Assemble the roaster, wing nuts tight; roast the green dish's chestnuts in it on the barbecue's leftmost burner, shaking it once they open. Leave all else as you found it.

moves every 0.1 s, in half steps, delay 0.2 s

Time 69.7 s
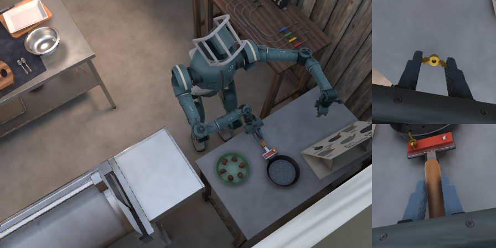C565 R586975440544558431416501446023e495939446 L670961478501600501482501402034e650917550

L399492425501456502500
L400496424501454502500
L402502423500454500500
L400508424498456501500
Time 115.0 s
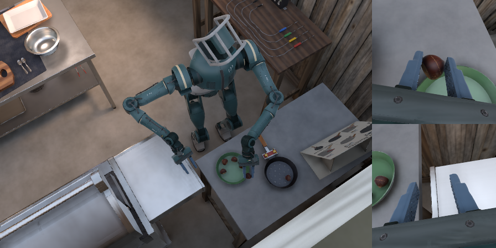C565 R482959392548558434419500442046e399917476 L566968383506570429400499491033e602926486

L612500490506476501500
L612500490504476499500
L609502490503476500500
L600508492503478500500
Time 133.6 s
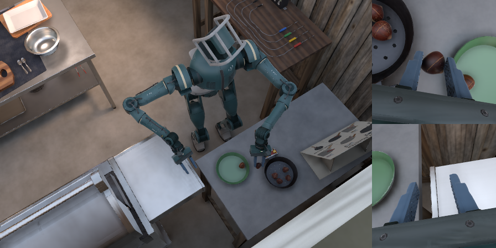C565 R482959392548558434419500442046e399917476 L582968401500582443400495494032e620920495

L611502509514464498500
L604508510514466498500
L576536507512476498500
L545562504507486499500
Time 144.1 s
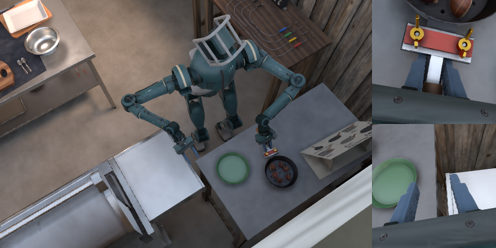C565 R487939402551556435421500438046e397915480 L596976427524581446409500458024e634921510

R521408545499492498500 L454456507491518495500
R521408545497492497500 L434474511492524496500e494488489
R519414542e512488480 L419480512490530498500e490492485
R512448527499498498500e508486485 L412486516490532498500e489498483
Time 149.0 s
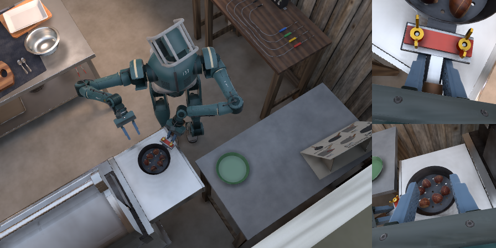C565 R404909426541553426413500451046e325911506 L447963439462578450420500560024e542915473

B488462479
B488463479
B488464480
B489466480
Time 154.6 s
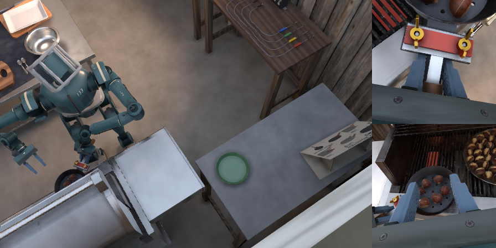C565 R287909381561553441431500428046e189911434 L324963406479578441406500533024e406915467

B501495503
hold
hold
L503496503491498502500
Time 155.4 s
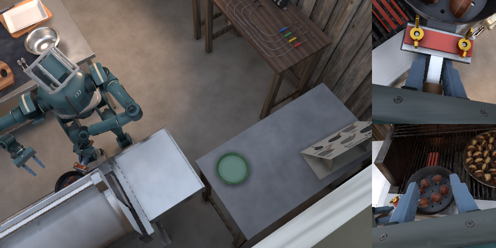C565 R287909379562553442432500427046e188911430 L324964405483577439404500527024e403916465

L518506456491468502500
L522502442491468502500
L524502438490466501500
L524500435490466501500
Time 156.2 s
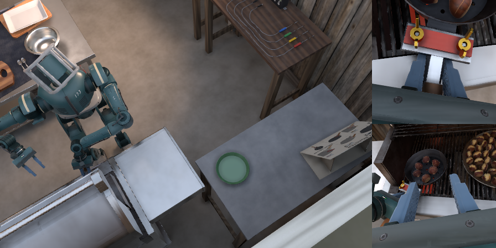C565 R287909379562553442432500427046e187911430 L332970385514579440403498474024e388921456

hold
hold
L499492498492500494500
hold
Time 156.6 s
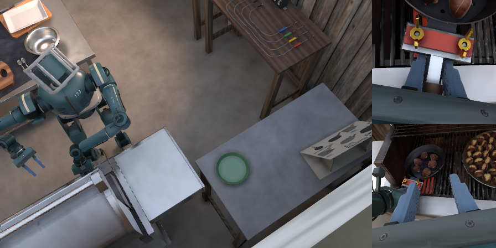C565 R287909379562553442432500427046e187911430 L333971381518578440406497467024e386921455

L511496494491500495500
L532506482491498495500
L536514481
L519514489495498497500
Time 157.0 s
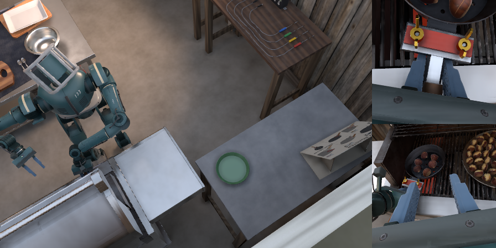C565 R287909379562553442432500427046e187911430 L334971381519578441406498467024e385921455

L502510499
L496508501493502498500
L498508501493502498500
L501508502495500497500
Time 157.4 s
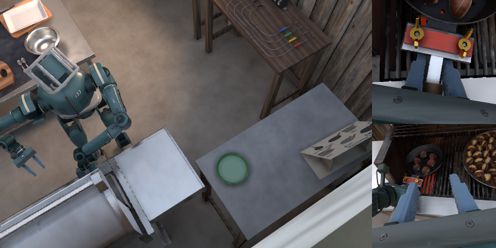C565 R287909379562553442432500427046e187911430 L339976378520579442406499466024e387923455

L500504500
L498500501
hold
L501496502496500501500
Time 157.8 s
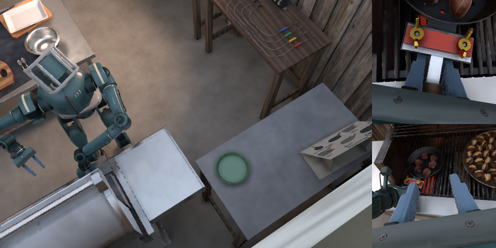C565 R287909379562553442432500427046e187911430 L339978378521579442406500466024e386924455

hold
hold
hold
hold
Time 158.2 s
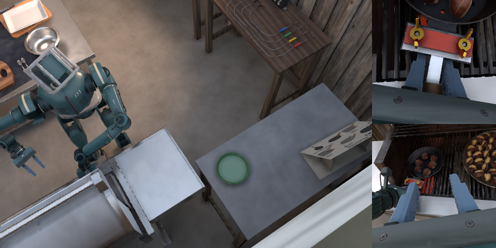C565 R287909379562553442432500427046e187911430 L339979378521578442406501467024e386924455

hold
hold
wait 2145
L462494560
L432492612494500499500
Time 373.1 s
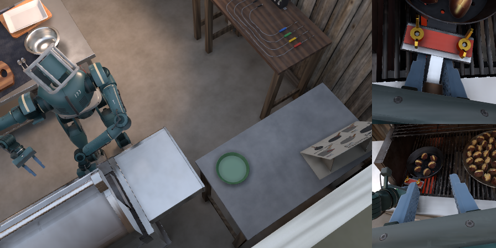C565 R287909379562553442432500427046e187911430 L339979378521579442406500466024e386924455

L441490588
L487490516
L547494425
L582494367
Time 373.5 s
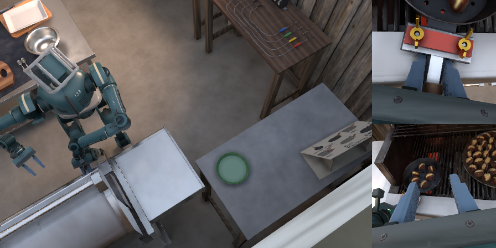C565 R287909379562553442432500427046e187911430 L329978394521579442406500467024e386926455

L566492398
L516492476
L452492574e502494499
L417492632e503496500
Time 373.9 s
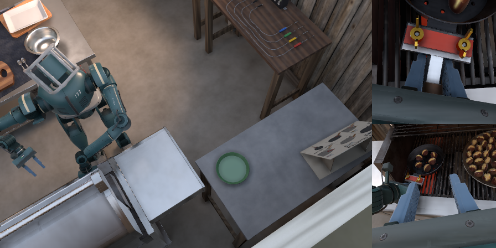C565 R287909379562553442432500427046e187911430 L341979374521579442406501466024e386925455

L435492601
L485492523
L547494425
L580494368
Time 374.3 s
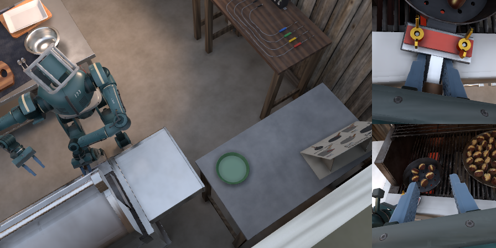C565 R287909379562553442432500427046e188911430 L329978394521579442406500467024e386925455

L566492398
L516494476
L452494574
L425492620e504500502
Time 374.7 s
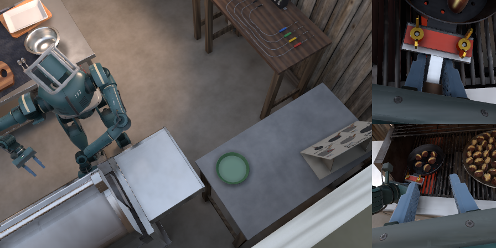C565 R287909379562553442432500427046e188911430 L341979374521579442406501466024e386925455

L479492528e499496498
L549492418e497494497
L524494472e503496500
L456496578e500502500
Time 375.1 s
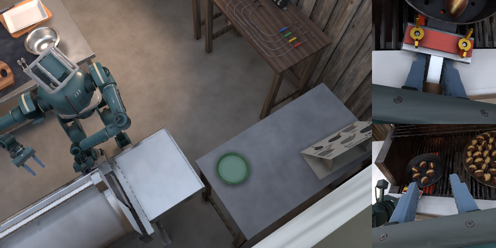C565 R286909380562553442432500427046e187911430 L334978384520579442405500468024e386925455

L475492529e500502500
L544490422e503496500
L524494470e503494500
L457498577
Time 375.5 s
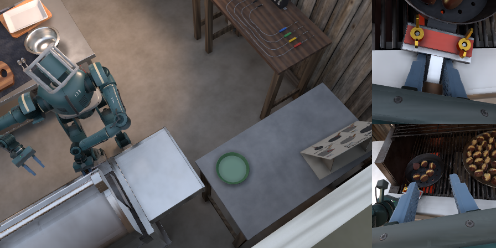C565 R286909380562553442432500427046e188911430 L334978384520579442405500468024e386925455

L475492529
L543490423
L524494470
L457498577
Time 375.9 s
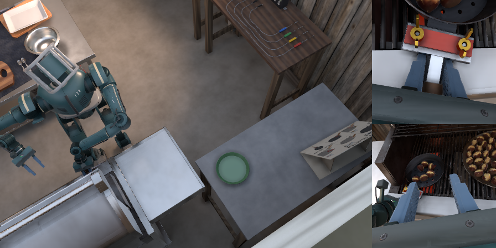C565 R286909380562553442432500427046e188911430 L334978384520579442405500468024e386925455

L475492529
L543490423
L525496471e502490499
L457498577
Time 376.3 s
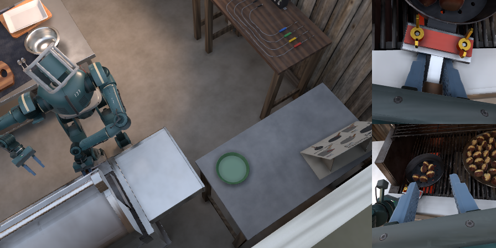C565 R286909380562553442432500427046e188911430 L334978384520579442405500468024e386925455

L475492529
L548490413
L562496412
L516500484494496499500
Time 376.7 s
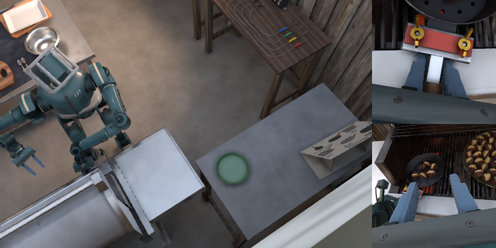C565 R286909380562553442432500427046e188911430 L334978384520579442405500468024e386925455

L485496520
L489494512
hold
L502498499
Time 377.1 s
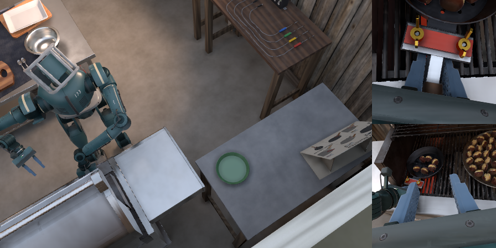C565 R287909379562553442432500427046e188911430 L338978378521578442406501466024e386925455

L500498500
L500500500
L499504498507500505516
hold
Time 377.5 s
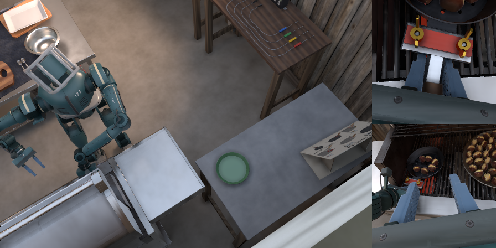C565 R287909379562553442432500427046e187911430 L339979378522578441406501466024e386925455

L502502499
hold
L500498503
L496482514
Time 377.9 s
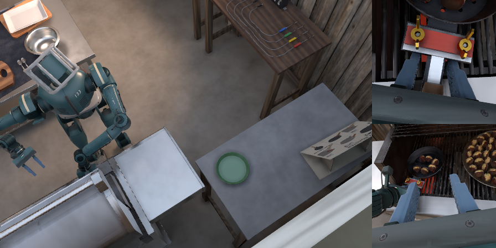C565 R287909379562553442432500427046e187911430 L339979378520580444406500467040e386925455

L491462526499500498520
L488440533492500496500
L487426537486500496500
L488414541482498494500
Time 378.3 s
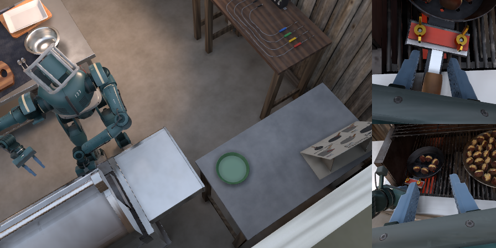C565 R287909379562553442432500427046e187911430 L337973381520579443406500467047e387923456

L485406544478498492500e508446504
L483402545475500489500
L486408543477500491500
L492442528486500493500
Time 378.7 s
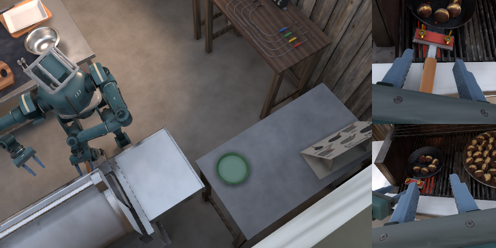C565 R287909379562553442432500427046e187911430 L334954391524568431406499466060e390913457

hold
L499500498500500500500
hold
hold
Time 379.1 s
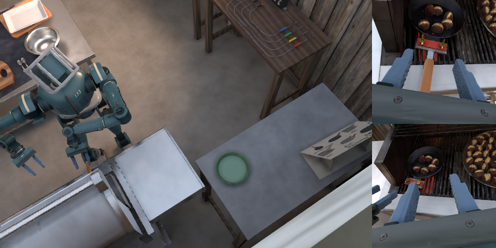C565 R287909379562553442432500427046e187911430 L332943395527561426406500466060e390907457

hold
hold
hold
hold
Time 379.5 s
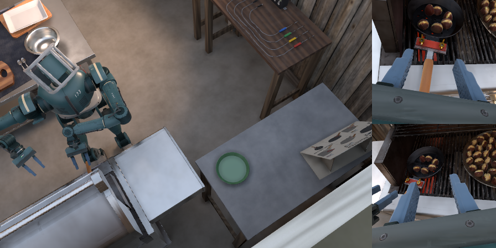C565 R287909379562553442432500427046e187911430 L332944395526561426406500467060e390907457

hold
hold
hold
hold
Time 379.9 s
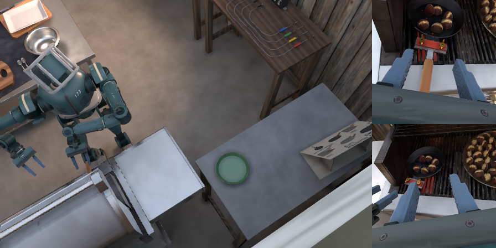C565 R287909379562553442432500427046e187911430 L332944395526561426406500466060e390907457

done
